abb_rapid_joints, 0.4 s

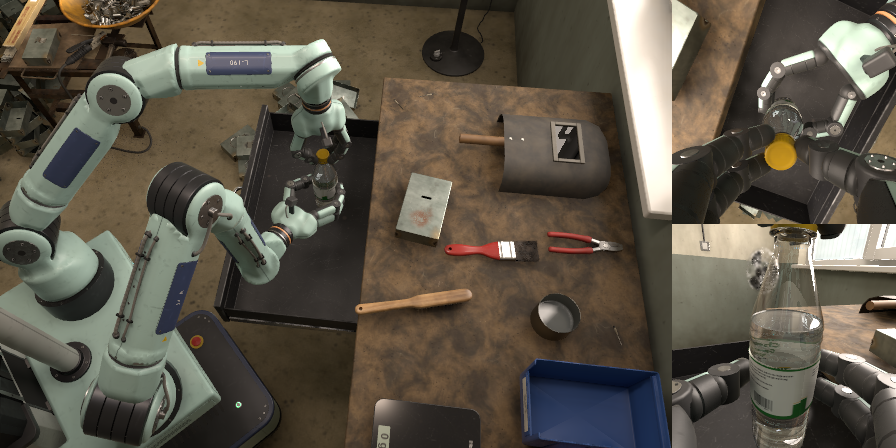R joints -39 56 -27 130 26 -88 119, 673 -2 945, 92 33 -21, 34 -94 0, 54, tips 0 -40 176, 15 36 178, -15 37 178. L joints -21 51 10 56 -57 102 -17, 676 0 1077, 0 0 -100, -94 33 0, 18, tips 0 21 176, 15 -18 177, -15 -22 178. Torso joints 492. Camera 284 -605 2083, 27 39 -88, 79 -61 -3
T_ROB_R: MoveAbsJ [-38.7,56.4,-27.4,130.0,25.8,-87.5,119.3], vmax, fine, tool0;
T_ROB_R: g_MoveTo 54.1;
T_ROB_R: Set_thumb [0.0,-40.0,176.1];
T_ROB_R: Set_index [15.2,36.1,177.6];
T_ROB_R: Set_middle [-15.2,37.2,178.0];
T_ROB_L: MoveAbsJ [-21.2,50.6,10.4,56.2,-57.3,101.7,-17.3], vmax, fine, tool0;
T_ROB_L: g_MoveTo 18.5;
T_ROB_L: Set_thumb [0.0,20.9,175.8];
T_ROB_L: Set_index [15.2,-17.7,177.4];
T_ROB_L: Set_middle [-15.2,-22.4,177.9];
Set_torso [492.1];

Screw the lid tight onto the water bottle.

T_ROB_R: MoveAbsJ [-38.6,56.4,-27.3,130.0,25.8,-87.7,119.5], vmax, fine, tool0;
T_ROB_R: g_MoveTo 39.5;
T_ROB_R: Set_thumb [0.0,-12.2,168.6];
T_ROB_R: Set_index [15.2,14.4,172.0];
T_ROB_R: Set_middle [-15.2,14.4,172.4];
T_ROB_L: MoveAbsJ [-17.9,50.8,17.0,57.0,-62.4,102.7,-55.4], vmax, fine, tool0;
T_ROB_L: g_MoveTo 3.7;
T_ROB_L: Set_thumb [0.0,-3.9,164.9];
T_ROB_L: Set_index [15.2,0.9,169.6];
T_ROB_L: Set_middle [-15.2,0.5,168.9];
Set_torso [493.0];
